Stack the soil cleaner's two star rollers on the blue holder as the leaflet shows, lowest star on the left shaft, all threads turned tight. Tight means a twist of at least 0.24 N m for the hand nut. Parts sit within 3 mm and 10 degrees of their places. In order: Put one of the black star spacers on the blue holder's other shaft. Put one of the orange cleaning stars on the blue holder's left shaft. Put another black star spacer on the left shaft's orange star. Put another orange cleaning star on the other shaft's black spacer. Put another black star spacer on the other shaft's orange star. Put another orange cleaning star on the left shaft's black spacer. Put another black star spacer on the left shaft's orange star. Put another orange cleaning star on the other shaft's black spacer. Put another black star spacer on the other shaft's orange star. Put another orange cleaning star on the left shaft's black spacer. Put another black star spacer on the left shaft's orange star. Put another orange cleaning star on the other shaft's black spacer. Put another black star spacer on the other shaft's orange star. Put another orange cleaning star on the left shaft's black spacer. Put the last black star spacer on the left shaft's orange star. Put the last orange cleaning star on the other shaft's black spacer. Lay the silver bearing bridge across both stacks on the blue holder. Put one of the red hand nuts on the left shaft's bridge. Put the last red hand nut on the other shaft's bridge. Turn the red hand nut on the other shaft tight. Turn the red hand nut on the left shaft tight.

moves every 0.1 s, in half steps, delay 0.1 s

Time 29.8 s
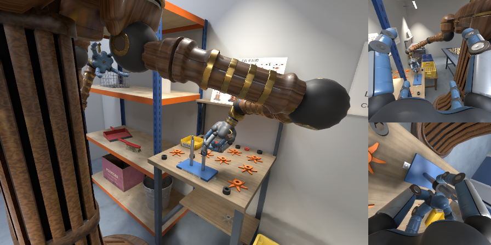C516 R535604446455589501445471578000t500522645i536501680m502533679r527501610e569519343 L398490503573496431447432448195t500610679i610500679m500390679r390500679e330580498

R499580498e489542510
R499568498e489536510
R497554499e492528506
R500538500
R500518500
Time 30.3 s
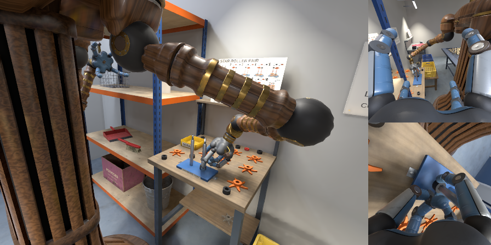C516 R535621446455589502445471578000t500522646i536501680m502533679r527501610e567527345 L398490503573496431447432449195t500610679i610500679m500390679r390500679e331580498

R499504498
hold
Rt500504496i495498497
Rt500504495i504499499m500504499
Rt500504494
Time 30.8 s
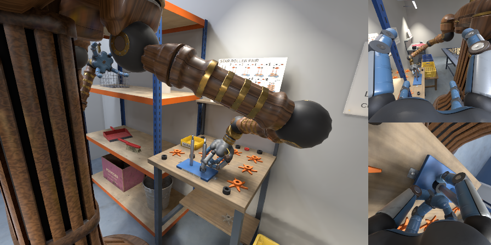C516 R536622446455589502445470578000t500523646i536499680m503533678r527501610e567529345 L398490503573496431447432449195t500610679i610500679m500390679r390500679e331580498

Rt500503495i505503500
Rt500503495i507502501m500505499
Ri506500501m499506501
Rt500504495i505499500m498507501
Ri503499499m498508501
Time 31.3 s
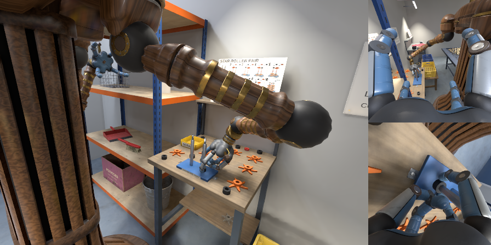C516 R536622446455589502445471578000t500522645i545501680m503540678r527501609e567528345 L398490503572496431447432449195t500610679i610500679m500390679r390500679e331580498

Rt500504496m498506501
Rt500504496
hold
hold
R510478497t500503496
R524460499
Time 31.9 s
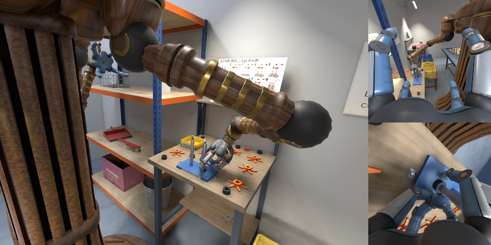C516 R536622446455589502445471578004t500523646i547501679m500547679r527502610e567528345 L398490503572496431447432449195t500610679i610500679m500390679r390500679e331580498

R549460514502498499500
R567474532t500503495e517482539
R571488554501498502500e518492565
R570500570503498501500t500504495e516502577
R565506577t500504496e511504581
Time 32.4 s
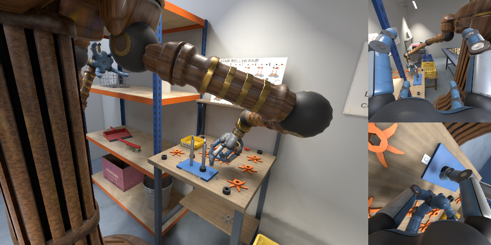C516 R552615455455589502444470577005t500522647i547501679m500547679r527501609e571524356 L398490503573496431447432448195t500610679i610500679m500390679r390500679e330580498

R562506576504500498500t500504495e509504587
R559506574e504504585
R553506567504500498500t500503496e500506582
R543504555t500503496e499502570
R530504539e499500552
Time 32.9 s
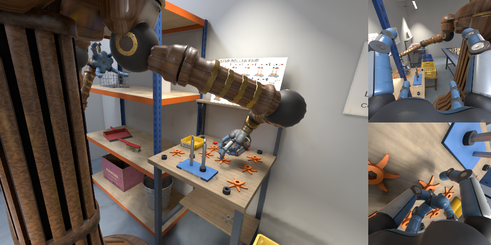C516 R568617475454589503443468576005t500523646i547501679m500547679r527501610e572525378 L398490503573496431447432449195t500610679i610500679m500390679r390500679e331580497

R516502519t500503495
hold
hold
Rt500504496
R499502498500500500500t500504495
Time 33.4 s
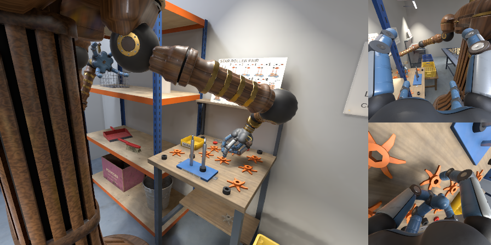C516 R571617479455589504443468576005t500522646i547501679m500547679r527501609e572525381 L398490503572496431447433449195t500610679i610500679m500390679r390500679e330580498

R495518498t500503495
R490534498t500503496
R493536499t500503496
R497526499t500503495
R496514497
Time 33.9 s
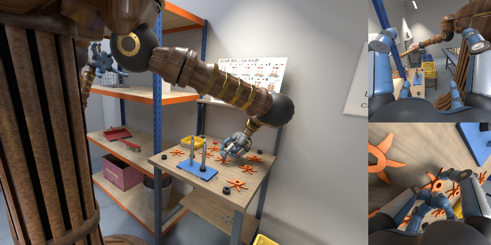C516 R570623479455589504443468576005t500523646i547501679m500547679r527501610e570528382 L398490503573496431447432449195t500610679i610500679m500390679r390500679e330580498

Rt500504495
R499498498t500504496
Rt500504496
Rt500504495i496499501m500496501
hold
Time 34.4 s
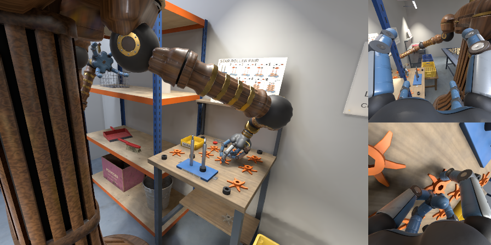C516 R570625479455589504443468576004t500523646i546500680m500547679r527501610e570529382 L398490503573496431447432449195t500610679i610500679m500390679r390500679e330580498

Rt500503496i495500501m500495501
Ri494500500m500494500
R499500498t500503495i493500499m500493499
Rm500493499
Rm500492498
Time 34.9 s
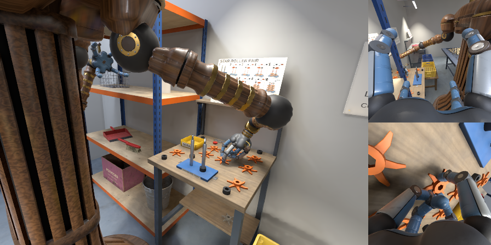C516 R570625479454589504443468576000t500522646i540500680m500540680r527501609e570529383 L398490503572496431447433449195t500610679i610500679m500390679r390500679e330580498

Rm500491497
Rt500504496m501491497
Rt500504495m501491496
Rt500503495m502491497
Rt500503496m503492498
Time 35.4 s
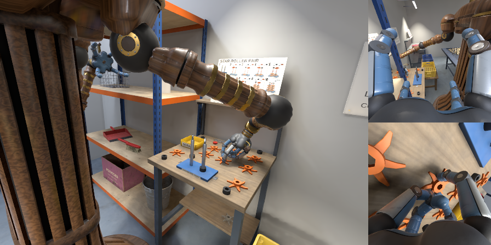C516 R570625479454589504443468576000t500523645i541499680m499534678r527501610e570529383 L398490503573496431447432449195t500610679i610500679m500390679r390500679e330580498

hold
R499500498
R496486497499498498500t500503495m501502501
R489468496499492498500m502504502e508478503
R476452496502478499500t500504495m503505501e512468510
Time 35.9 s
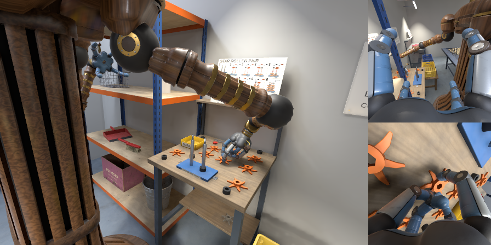C516 R569621479455589502441468574000t500522646i541498680m499536680r527501609e571527382 L398490503572496431447432449195t500610679i610500679m500390679r390500679e330580498

R459444498500462500500t500504496m504503500
R445436498500452500500t500504495i496501499m504499498
R438432497500448500500i495501499m503494497
R437430495498446501500e507456541
R436430496499446503500e506454548
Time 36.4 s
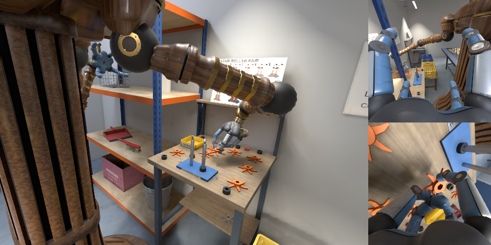C516 R555604478459590484415469542000t500523646i539497680m501538679r527501610e573517388 L398490503572496431447432449195t500610679i610500679m500390679r390500679e331580498

R435430494499446503500e503458543
R434430492498446501500t500503495m498496500e501462547
R434430492498446501500e499460547
R431432491498446501500t500504495m498496500e497460548
R430434490498446501500t500504496m501495500e494460552
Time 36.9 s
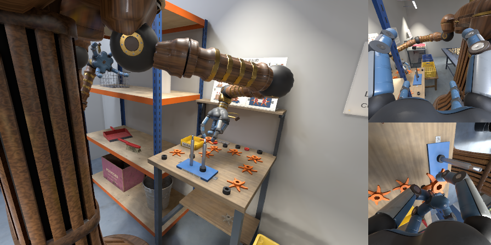C516 R540587476471590467405469500000t500522646i538497680m498536679r527501609e574507396 L398490503572495431447432449195t500610679i610500679m500390679r390500679e331580497

R429436486496448502500t500504495m504494499e493454550
R428442480496448502500m507494499e492434551
R429454473499448503500e490436547 Le503498501
R435470467499452503500e491460536
R444486463498458501500
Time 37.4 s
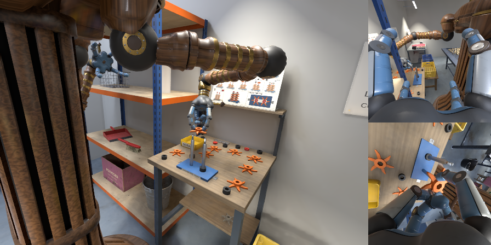C516 R519572469492589456419468450000t500523646i539496681m500535680r527501609e572490409 L397490503572495431447433449195t500610679i610500679m500390679r390500679e331581498

R459500471498470501500
R474510479499482503500
R488510488499492503500
hold
hold
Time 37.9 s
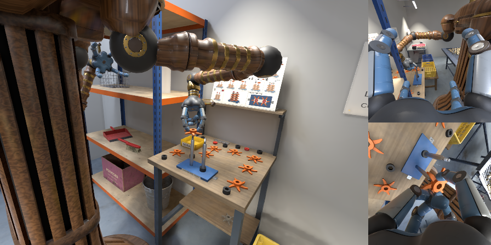C516 R513573465499589454429468438000t500523646i539496681m500535680r527501609e571491412 L398490503572496431447432449195t500610679i610500679m500390679r390500679e330580498

hold
hold
hold
R502498495
hold
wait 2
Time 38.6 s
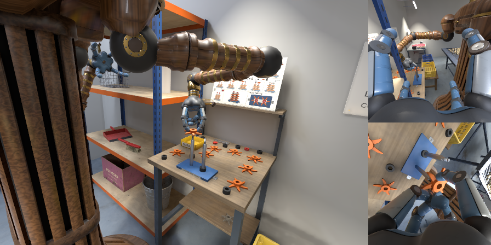C516 R513573465499589454428467438000t500522647i539496681m500535680r527501609e571491412 L398490503573495431447432449195t500610679i610500679m500390679r390500679e330580498

R503504496500506500500
R505510497500514500500
R505522497500514500500
R504534498500510500500
R501542497e497520504
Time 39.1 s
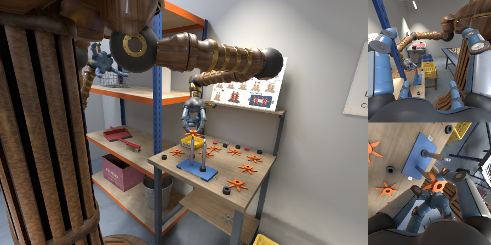C516 R514577465495589454423467445000t500523646i539496681m500535680r527501609e572494410 L398490503573496431447432449195t500610679i610500679m500390679r390500679e330580498

R499546498
R499554498
R498564496
R501572497e493536508
R501578497
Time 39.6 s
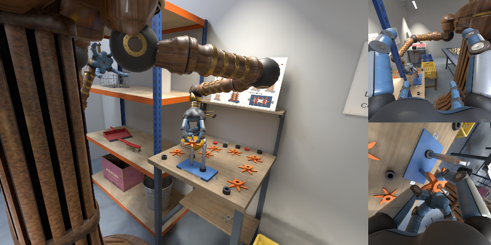C516 R514593465494588454423467446000t500522647i539496681m500534680r527501609e570503412 L397490503573496431447432449195t500610679i610500679m500390679r390500679e330580498

R499582498
R499580498
R501572497e488538508
R501562497
R499548498
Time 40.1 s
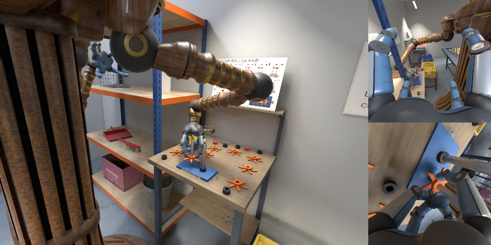C516 R514613465494588453423467446000t500523646i539496681m500534680r527501609e568513414 L398490503573496431447432449195t500610679i610500679m500390679r390500679e330580498

R500534496
R501516497
hold
Rt500504496
Rt500504495m503497499
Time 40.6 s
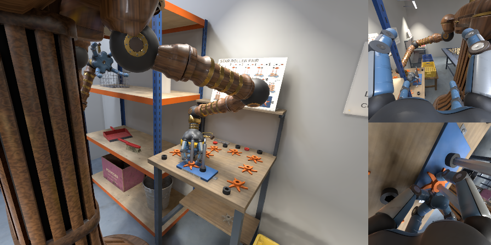C516 R514621465495589454423467445000t500523646i539497681m500534680r527501610e566518414 L397490503572496431447433449195t500610679i610500679m500390679r390500679e330580498

Rt500503496i506500500m500504500
Rt500502496i505500499m500504499
Rm500504499
R498500496t500503495i503500500m500504499
Rt500504494i502501500m500506500
Rt500504495i502502500m500506500
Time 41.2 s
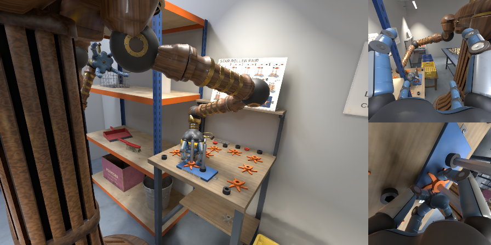C516 R514621465495589454423467445000t500522646i544497680m500539679r527501609e566518414 L398490503572495431447432449195t500610679i610500679m500390679r390500679e330580498

R501498497i502503500m500506500
Rt500504496i501502499
Rt500504495i501501499
Rt500503496
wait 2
R505478511500504500500
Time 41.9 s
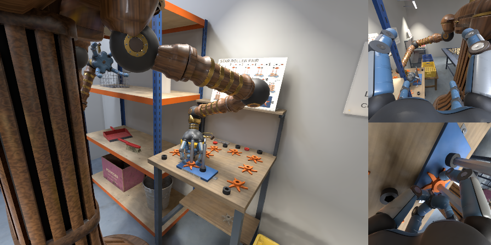C516 R514621465495589454423467445004t500523646i547499679m500547679r527501609e566518414 L397490503572495431447432449195t500610679i610500679m500390679r390500679e330580498

R507462528500510500500t500503495
R493468550500520500500e490490529
R475484562500530500500t500504495e480506541
R450494553500536500500t500504496e478522533
R430502539502538499500t500504495e479528526
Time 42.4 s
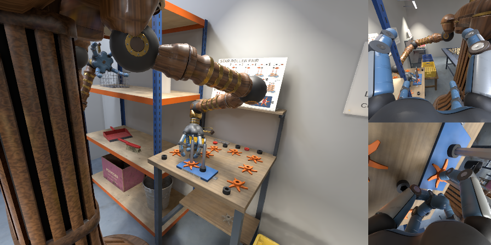C516 R511615477487589456414467460004t500523646i547499679m500547679r527501609e563518421 L398490503573496431447432449195t500610679i610500679m500390679r390500679e331580498

R420504528502538499500t500503496e481528520
R419504522503536501500e483528515
R422506518503536501500e484526512
R426506517501534502500
R440504514501528502500t500503495
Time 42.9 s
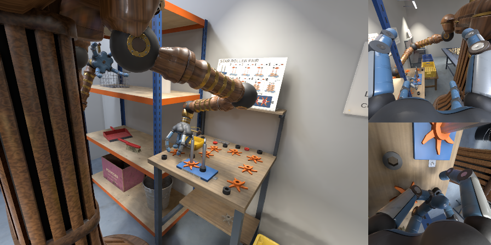C516 R488616485473589463405468492004t500523646i547499679m500547679r527501609e558525425 L397490503572496431447433449195t500610679i610500679m500390679r390500679e331580498

R456502510503520501500
R476500505503510501500
Rt500504496
R501498497500500500500t500504495
Rt500503495
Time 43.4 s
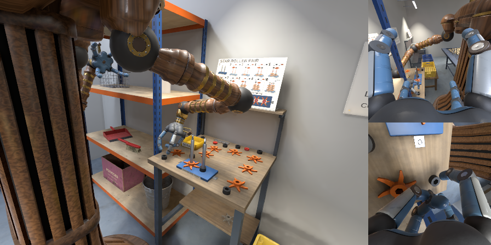C516 R480617487469589467405468504004t500523646i547499679m500547679r527501609e557527425 L398490503572496431447432449195t500610679i610500679m500390679r390500679e331580498

R500502496t500503496
R496518493501498502500t500503496
R493536490t500503495
R495538494500498500500
R498530496e491510509
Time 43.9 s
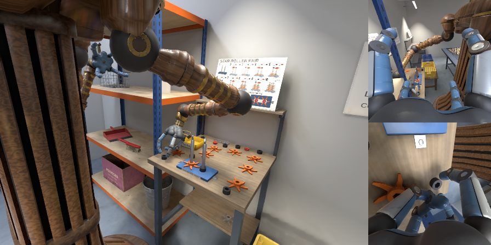C516 R479622486468589467405467503004t500522646i547499679m500547679r527501609e556530425 L397490503573496431447432449195t500610679i610500679m500390679r390500679e331580498

R499516498t500504496
hold
hold
Rt500503496
Ri496501501m500496501
hold
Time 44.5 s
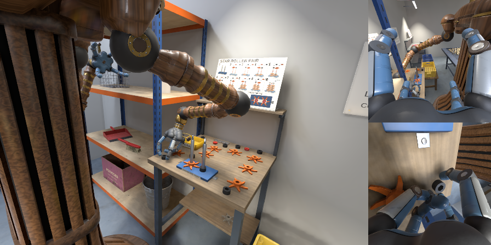C516 R479625486469589467405468503003t500523646i546500679m500546680r527501609e555531426 L398490503572496431447433449195t500610679i610500679m500390679r390500679e330580498

Rt500503495i496500501m500496501
Ri495500501m500495500
Ri495500500m500494500
Ri494500499m500494499
Rt500504496i493500499m500493499
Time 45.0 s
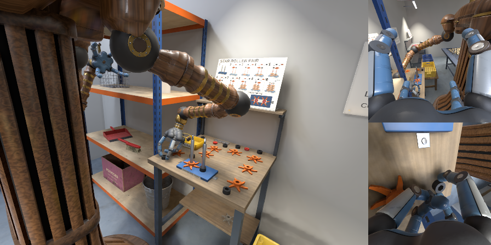C516 R479625486469589467405468503000t500522646i539500680m500538680r527501608e555531426 L397490503572495431447432449195t500610679i610500679m500390679r390500679e330580498

Rt500504495i493500499m500494499
Rt500503495i493500499m501493498
Rt500503496i493501498m502492498
Rt500503495i492502497m503492497
Ri491504497m504491497
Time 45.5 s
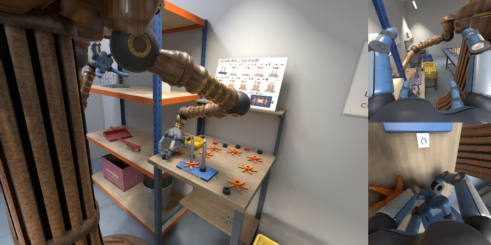C516 R479625486469589467405468503000t500523646i535498680m498534680r527501609e555531426 L397490503572496431447433449195t500610679i610500679m500390679r390500679e330580498

Ri490505496m506491496
R501498497i491507496m507491496
R503484496
R505466493500496500500
R518446487500490500500
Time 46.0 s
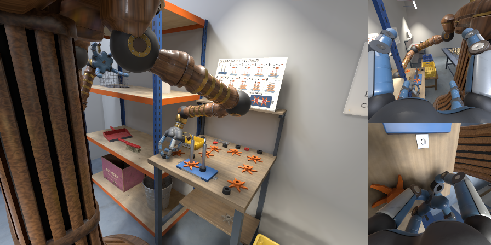C516 R480623486469589467405468502000t500522645i534498679m499533679r527501609e556531426 L398490504572495431447432449195t500610679i610500679m500390679r390500679e330580498

R533434481500484500500e522456494
R542422477500478500500e525446492
R546414475500474500500e524444490
R547414473498474501500e523442489
R548412472498474501500e522442487
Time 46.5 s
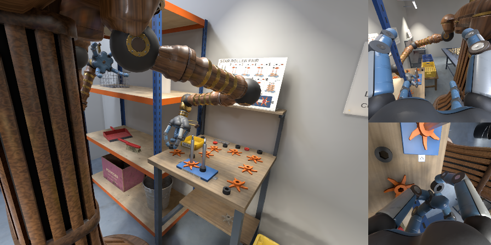C516 R491600480477589462407468482000t500523645i534498679m499533679r527501609e563515422 L398490503572495431447433449195t500610679i610500679m500390679r390500679e331580497

R548412472498474501500e522442485
R548412472498474501500e518442487
R551416468497474499500e519442480
R551422464497474499500e516444479
R553440458498476501500e516454470
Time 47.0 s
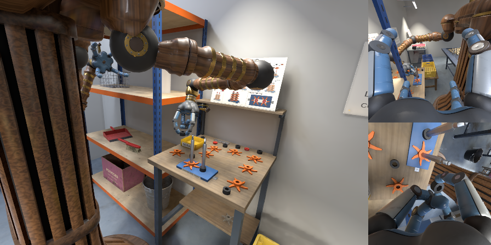C516 R506577472487589457414468460000t500523644i534498679m499533679r527501609e570499415 L397490503572495431447432449195t500610679i610500679m500390679r390500679e331580498

R549462456498478501500e515450468
R539488461497484499500e510448479
R525506474499490498500e506468486
R512508488e501490497
hold
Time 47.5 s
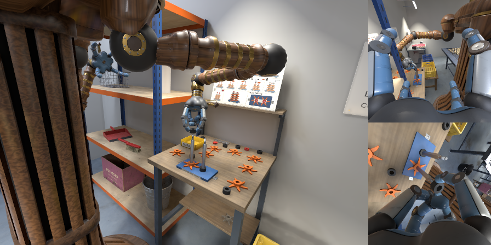C516 R515574464493589456420468449000t500522645i534498679m499533679r528501608e573489408 L398490503572495431447433449195t500610679i610500679m500390679r390500679e331580497

hold
hold
R500512496496504502500
R503526496495508503500
R503536496
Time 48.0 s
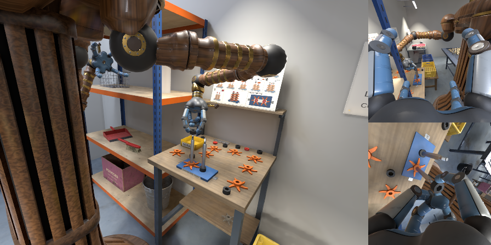C516 R515577464490588453419466453000t500523644i534498679m499533679r527501609e572491409 L397490503572496431447433449195t500610679i610500679m500390679r390500679e331580497

R501542497500502500500
R498546496
R499550498e496526506
R499562498e494530510
R501576497e493540508
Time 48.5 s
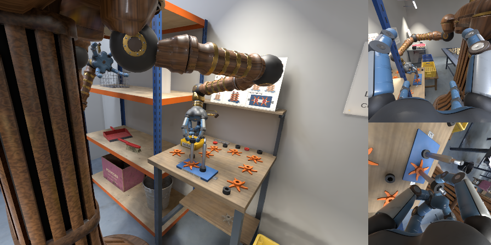C516 R515591464490588453418466454000t500522646i534498679m499533679r528501608e571500410 L397490503573496431447433449195t500610679i610500679m500390679r390500679e330580498

R501582497e490550507
R499582498e489552505
R500572496e488544508
R500562496e490534507
R499548498e493526504
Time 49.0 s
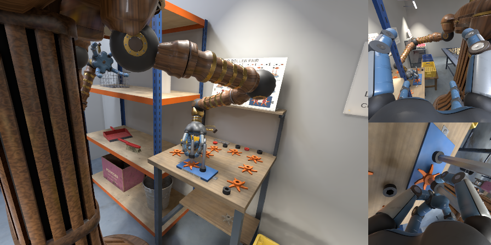C516 R515611464490587453418465454000t500523645i534498679m499533679r527501609e569510412 L398490503573496431447432449195t500610679i610500679m500390679r390500679e331580497

R499534498e495518503
R501518497
R501504497
hold
hold
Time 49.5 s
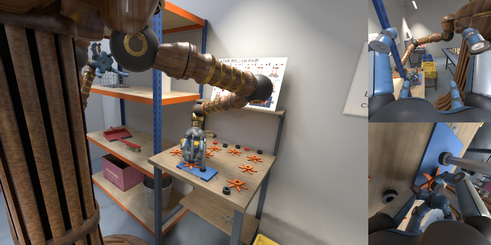C516 R515617464490588453418466454000t500522646i534498679m499533679r527501608e568514412 L397490503572496431447433449195t500610679i610500679m500390679r390500679e331580498

Rt500504496i504500499m500504499
Rt500503494
Rt500503495i504500499m500504499
Ri504500499m500504499
Rt500503495i506501500m501506500
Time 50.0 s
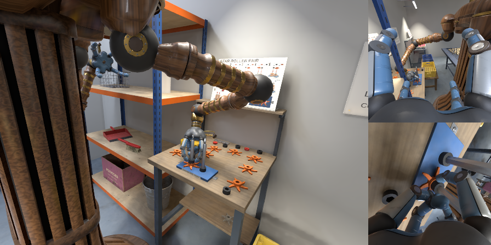C516 R515617464490588453418466453000t500523644i538498678m498537678r528501609e568514412 L398490503572495431447432449195t500610679i610500679m500390679r390500679e331580498

Rt500504495i507501501m501507501
Rt500504496i507501501m501507501
Rt500504497i505501501m501505501
Rt500504497
Rt500503497
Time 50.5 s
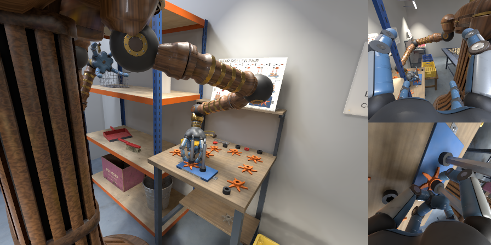C516 R515617464490588453418466453004t500522647i547500679m500546679r527501608e568514412 L397490503572496431447432449195t500610679i610500679m500390679r390500679e331580498

Rt500504495
Rt500502496
R502496499500502500500
R505480506500508500500t500502496
R512466514500516500500t500503495
R529470523500530500500t500504494
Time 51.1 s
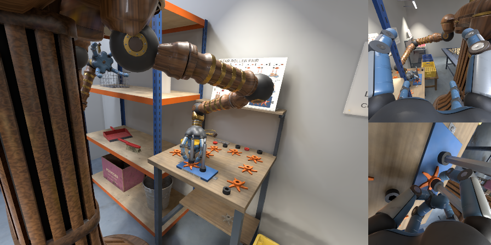C516 R516613466487588454415466459005t500522646i547500679m500547679r527501609e568513411 L397490503572495431447432449195t500610679i610500679m500390679r390500679e331580498

R549482527500542500500t500504495e510500471
R568492516501550502500t500504496e514502455
R580498499502552499500t500504496e517502440
R585502487502552499500e517504434
R587504482502550499500t500503496e513508431
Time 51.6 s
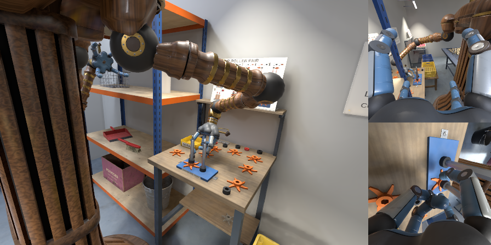C516 R534611470468588465406467501004t500523646i547500679m500547679r527501609e573513398 L398490503573496431447432449195t500610679i610500679m500390679r390500679e330580498

R589506476502550499500t500502496e510508430
R590506474502550499500e509508431
R590506474502550499500t500503495e506508435
R588506475502552499500e502512441
R587506473499552498500e499510443
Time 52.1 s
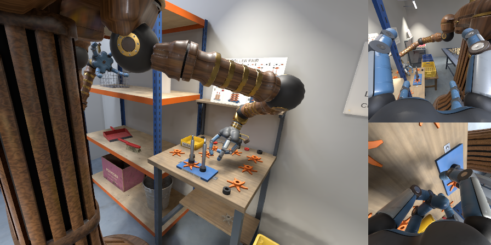C516 R559613464456588484417467545004t500522646i547500679m500547679r528501609e575515378 L398490503573496431447432449195t500610679i610500679m500390679r390500679e330580498

R583508470499550498500t500504496e497508444
R582508471501550497500t500504496e497510448
R582506471501550497500t500504495e496510451
R582506471499550498500t500503496e493508454
R578506473502550499500t500502496e493508459
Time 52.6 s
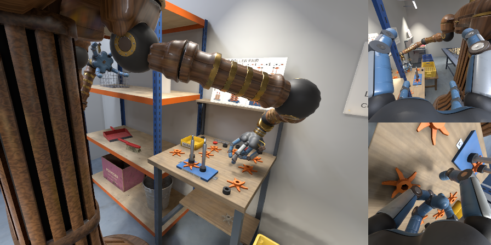C516 R582615458455589506448468579004t500523646i547500679m500547679r527501609e574517363 L398490503573496431447432449195t500610679i610500679m500390679r390500679e330580498

R572506474502548499500
R565506474499544498500t500503495
R553504481499536498500t500504494
R536502487501526497500t500504495
R518500491501514497500t500504496
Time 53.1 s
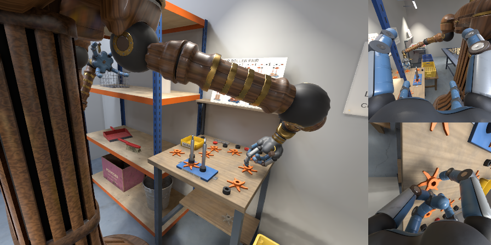C516 R599617453460589522480468593004t500522646i547500679m500547679r528501608e572520355 L398490503573496431447432449195t500610679i610500679m500390679r390500679e331580497

Rt500503496
R498498501500500500500t500504495
Rt500503495
hold
hold
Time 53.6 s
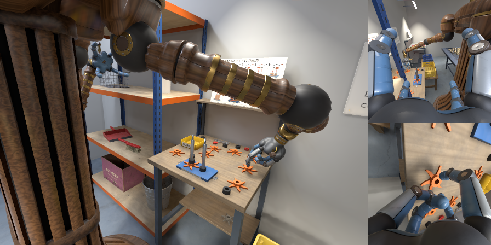C516 R600617452461589523482468593004t500523645i547500679m500547679r527501609e572520354 L398490503572496431447432449195t500610679i610500679m500390679r390500679e331580498

Rt500503495
R497496499
R496496500
Rt500504496
Rt500504497
Rt500504495
Rt500503496
R496508502t500502496e502498508
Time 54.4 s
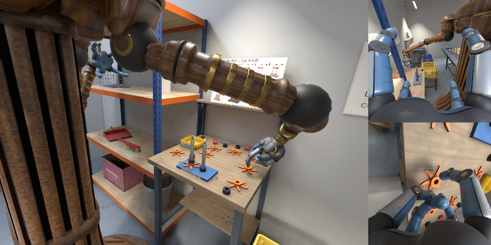C516 R599617453461589523482468593004t500523646i547500679m500547679r527501609e572520354 L398490503572496431447432449195t500610679i610500679m500390679r390500679e331580498

R491526504t500503496
R489534505500502500500t500503495
R493532504
R497522499
Rt500504496
